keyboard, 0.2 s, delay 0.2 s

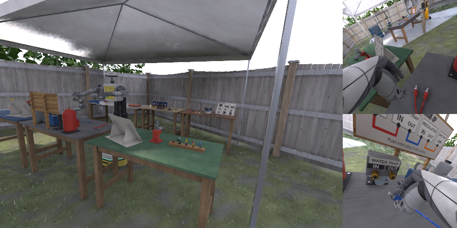R -1345 469 1940, -1 94 -34, -85 -18 -49, 12, tips 16 35 134, 26 63 135, 7 63 135, -12 46 60. L -930 364 1864, -16 98 -12, -58 0 81, 28, tips 15 -29 134, 25 -73 135, 7 -73 135, -11 -43 71. Base. Camera 586, 1 19 98, 100 -4 0

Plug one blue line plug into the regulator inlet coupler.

R> a19 f6 w9 i3 e7 l4 x12 thumb -1 -7 3 index 0 2 2 middle 0 3 2 L> x1
